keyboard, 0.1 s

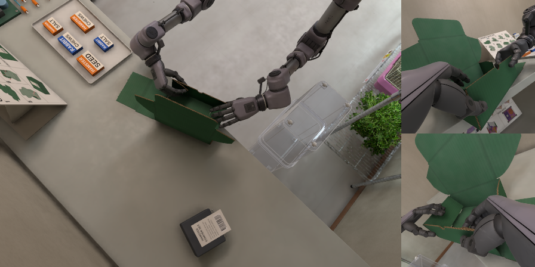R 71 1051 516, 91 39 -15, -20 8 -98, 10, tips 16 36 123, 22 61 125, 5 61 125, -12 58 121, -31 59 109. L 224 1062 433, -60 80 5, 73 52 45, 58, tips 35 -27 125, 25 -100 125, 5 -100 126, -16 -106 120, -41 -110 97. Base. Camera 1961, 13 95 30, 99 -13 0

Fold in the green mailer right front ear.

R> d4 w5 e2 x10 thumb 0 1 0 L> d1 e2 x15
